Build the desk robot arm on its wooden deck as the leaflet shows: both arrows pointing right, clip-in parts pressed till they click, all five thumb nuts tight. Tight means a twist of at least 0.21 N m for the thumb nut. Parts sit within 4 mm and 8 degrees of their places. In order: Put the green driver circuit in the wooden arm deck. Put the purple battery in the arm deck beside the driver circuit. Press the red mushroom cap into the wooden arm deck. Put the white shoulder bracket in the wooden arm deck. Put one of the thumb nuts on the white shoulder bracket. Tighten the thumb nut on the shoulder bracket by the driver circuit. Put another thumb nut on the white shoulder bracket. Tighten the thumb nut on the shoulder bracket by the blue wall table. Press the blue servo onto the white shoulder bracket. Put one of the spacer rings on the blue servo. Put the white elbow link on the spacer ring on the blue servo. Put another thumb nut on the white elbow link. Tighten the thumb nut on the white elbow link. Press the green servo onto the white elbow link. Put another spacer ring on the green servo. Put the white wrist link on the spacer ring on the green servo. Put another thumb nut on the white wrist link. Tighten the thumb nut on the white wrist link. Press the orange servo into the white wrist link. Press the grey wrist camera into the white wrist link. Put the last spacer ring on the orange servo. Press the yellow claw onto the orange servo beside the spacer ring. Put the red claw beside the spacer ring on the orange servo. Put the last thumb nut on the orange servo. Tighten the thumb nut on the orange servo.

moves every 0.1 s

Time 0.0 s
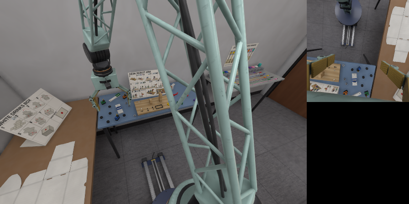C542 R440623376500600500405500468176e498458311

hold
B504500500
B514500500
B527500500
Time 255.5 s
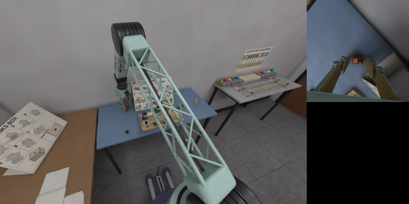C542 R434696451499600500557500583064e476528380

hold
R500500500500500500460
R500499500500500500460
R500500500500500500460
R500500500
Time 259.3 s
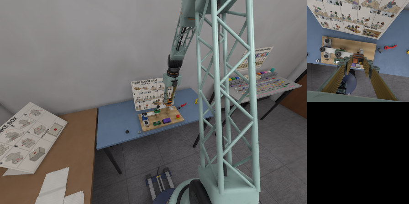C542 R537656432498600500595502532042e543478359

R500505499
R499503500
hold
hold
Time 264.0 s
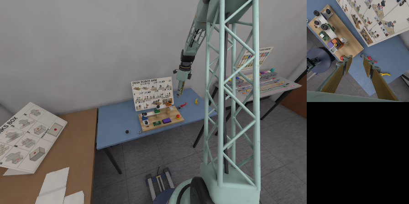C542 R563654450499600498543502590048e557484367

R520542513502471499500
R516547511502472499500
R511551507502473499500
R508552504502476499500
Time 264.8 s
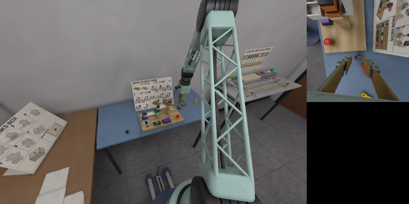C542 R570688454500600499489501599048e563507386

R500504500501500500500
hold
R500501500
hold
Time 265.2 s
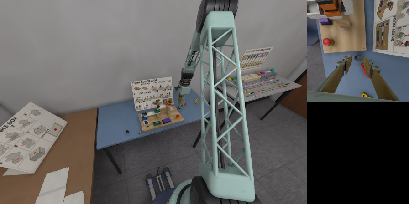C542 R570689454499600500489500599048e564508387

hold
R500504499
R500509499501499499500
R501515499501498499500
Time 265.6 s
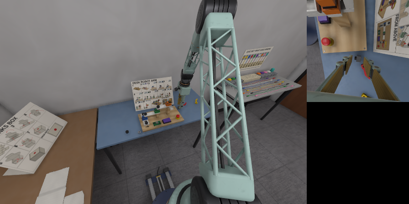C542 R570691454500600500488500599048e563509387

R500518499
R500516500500499500500
R500510501
hold
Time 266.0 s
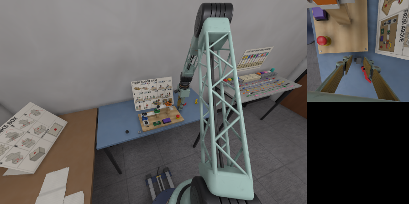C542 R570697454500600500486500599048e564513390

R500501500
R500501499500500500460
R500501499500500500460
R500500500500500500460
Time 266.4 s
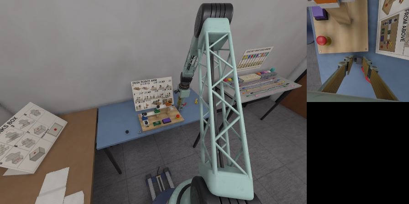C542 R570697454500600500486500599031e564513390

R500499500500500500462
hold
hold
hold
hold
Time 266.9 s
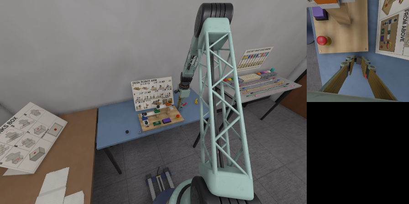C542 R571697454500600500486500599027e564513390

R500492500
R500482500500498500500
R499468499500491500500
R498459498500483500500
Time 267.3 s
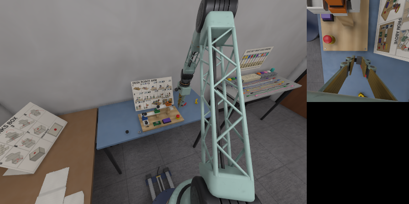C542 R570688454500600501477499597027e563508387

R496453495499476500500
R494452493499471500500
R491454490498468500500
R489456488498466499500
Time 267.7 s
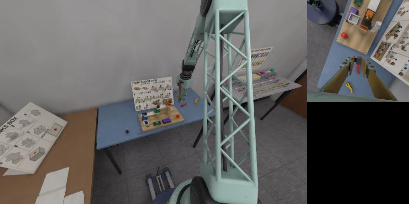C542 R567667450500600502438499579027e561493376

R486460485498465499500
R482463481498465500500
R479468477498465500500
R476472473498464500500
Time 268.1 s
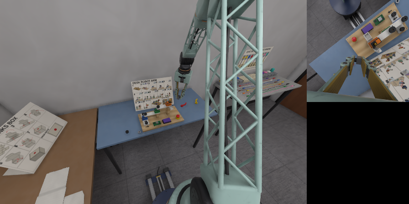C542 R560652442501600502407500537027e556481363

R473477469498463500500
R470483466498464500500
R469497465498467501500
R470511467498470501500
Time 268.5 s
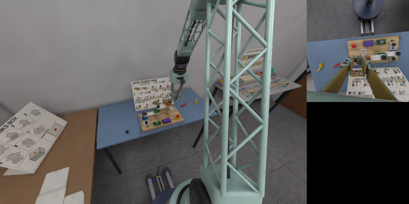C542 R547648428501600502401501486027e549472352

R480525478498477501500
R490530489498485501500
R497524497498493501500
R499513500
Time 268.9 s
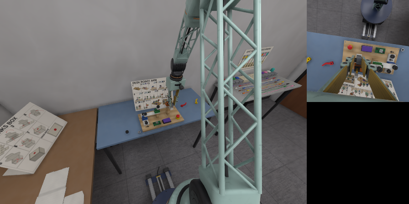C542 R543658423500600500405500468027e545475356

hold
R501502500501500500500
hold
hold
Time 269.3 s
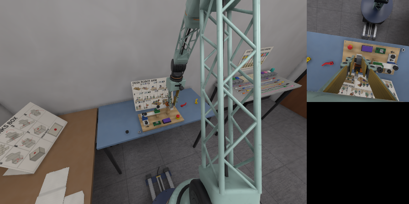C542 R544659423500600501405501468027e546476357

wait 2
R499502500
R499504500499500500500
R500505500
R500505500
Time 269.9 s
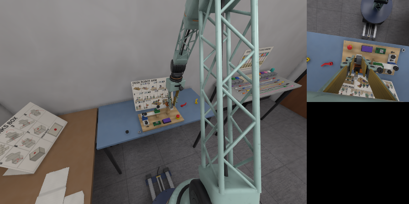C542 R543660423501600499405500468027e545477358

R500504500
R500504500
R500505500
R500506500
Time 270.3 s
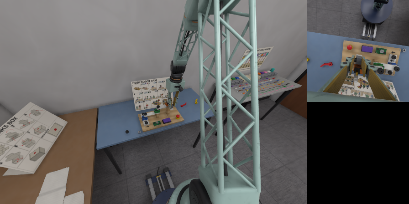C542 R543661423500600500405500468027e545478360

R500506500
R500507500
R500508500
R500509500
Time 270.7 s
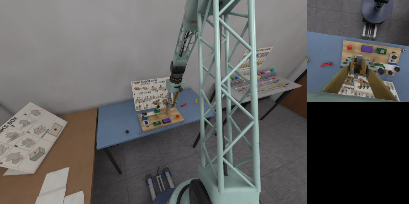C542 R543663423500600500405500468027e545478360

R500507500
hold
R500506500500500500500
hold
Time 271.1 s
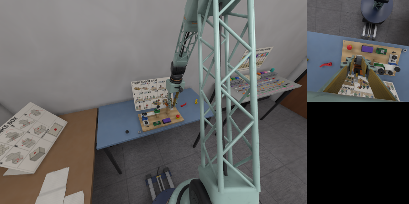C542 R543663423500600500405500467027e546478361

hold
R500502500
R500498500
R500497500
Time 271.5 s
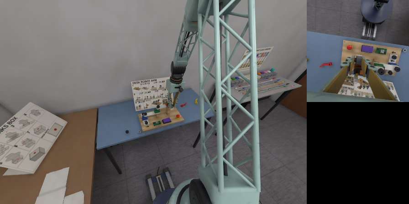C542 R543662423500600500405500467027e546478360

hold
hold
R500499500500500500510
R499500500500500500509
hold
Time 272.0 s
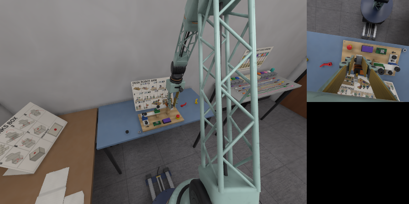C542 R543663423500600500405500467038e546478360

hold
hold
hold
hold
R500491500
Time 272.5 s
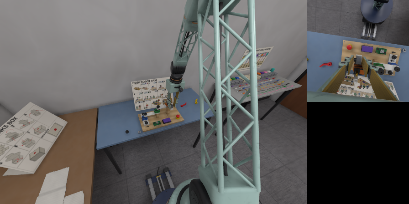C542 R543662423500600500405500467036e545478360

R498482499500500500507
R489474493500495500500
R476477486500489500500
R462492478500482500500
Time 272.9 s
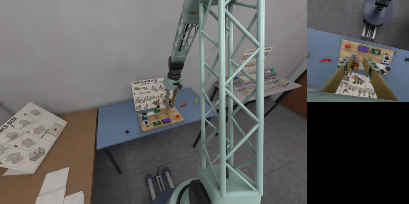C542 R536653419500600501410500457043e543472353

R454510473499476500500
R451522472499472500500
R452525471499469500500
R454527472499466501500
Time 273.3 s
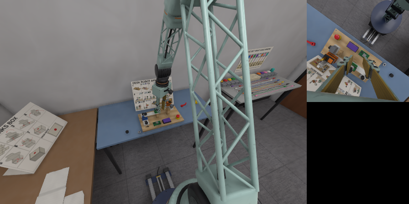C542 R516662407502600500436501424043e529473351

R454528473499465502500
R454527473499465502500
R454527472499466502500
R454528472499466502500
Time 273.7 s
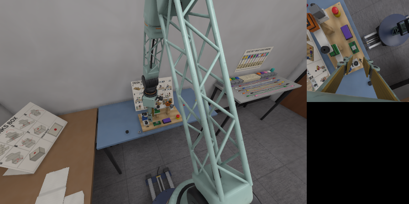C542 R496673395502600500482500402043e513478354

R454529472499467502500
R454530472499470502500
R456531474499474502500
R464532478499480502500
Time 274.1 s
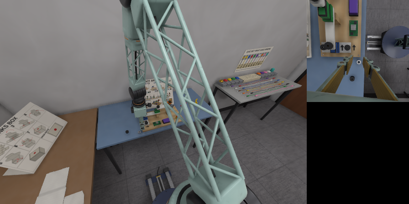C542 R478686384502600500524500403043e495487355

R474531485500487502500
R487523492500493502500
R496513497
R500505500
